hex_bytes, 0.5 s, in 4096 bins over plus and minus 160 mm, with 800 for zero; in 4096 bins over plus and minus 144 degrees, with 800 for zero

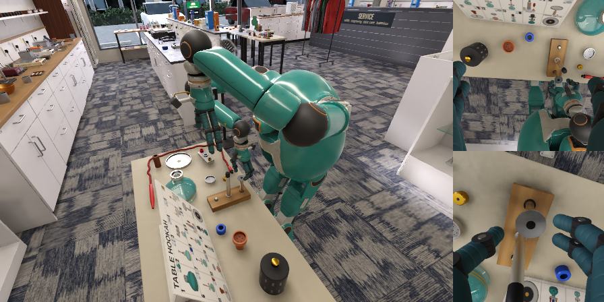R 41 673 765, 0 100 -1, 67 0 -74, 52, tips 0 -35 146, 12 34 147, -12 34 147. L -73 326 544, 0 100 0, -40 0 92, 126, tips 0 75 145, 12 -74 147, -12 -74 147. Base. Camera 818, -2 58 81, 100 4 0

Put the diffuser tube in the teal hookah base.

8047FDA19800800800955800800800800800800800800800800800800800800800000800800800800800800800800800800800800
